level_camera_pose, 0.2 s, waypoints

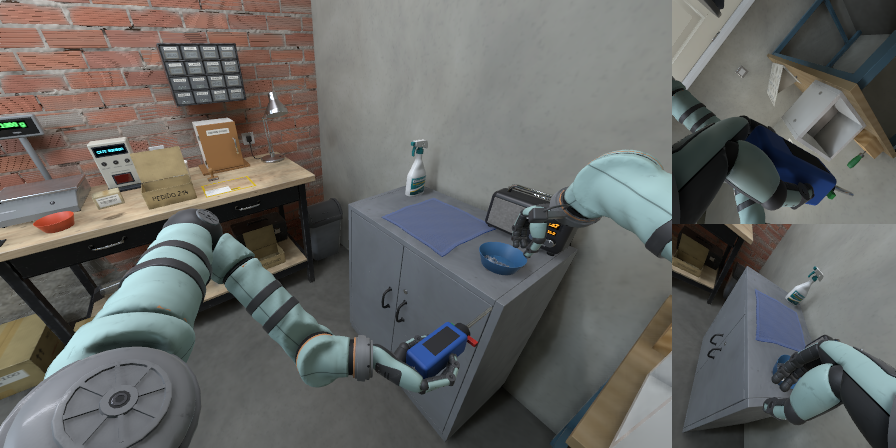R 358 319 415, 0 100 0, 13 0 99, 17, tips 13 24 105, 20 54 106, 5 55 105. L 157 416 263, 86 0 52, -52 0 86, 37, tips 16 -12 104, 18 -61 105, 4 -61 105. Base. Head 38 29. Camera 593, -2 52 85, 100 4 0
R590580354500600500513500599017t500500500i500500500m500500500 L539604316586500552448500586037t500500500i500500500m500500500 B500500500 E500500

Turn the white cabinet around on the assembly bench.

R589580355500600500513500599018m500501500 L539604316586500552448500586023t499482497i499515496m500508497 B500501500 E499500
